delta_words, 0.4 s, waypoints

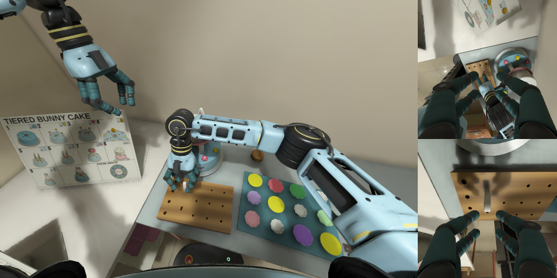R -89 458 198, -7 93 -36, 98 0 -18, 26, tips 19 -21 131, 19 22 131, -19 22 131, -19 -22 131. L -236 217 309, 16 98 -8, 45 0 90, 29, tips 19 23 131, 19 -22 131, -19 -22 131, -19 23 131. Base. Camera 579, 0 75 66, 100 0 0

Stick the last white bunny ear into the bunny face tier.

R right 1 down 33 tipaway 0 close 14t500508500i500493500m500493500r500507500 L right 0 open 1t500500500i500500501m500500501r500500500 B500500500
